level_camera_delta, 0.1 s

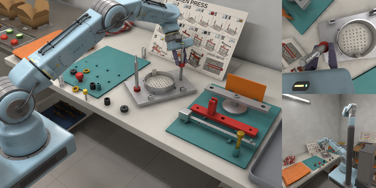R 143 624 1072, 21 82 -54, -93 0 -37, 25. Base. Camera 1580, -1 59 81, 100 2 0

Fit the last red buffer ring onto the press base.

R499532500500500500475
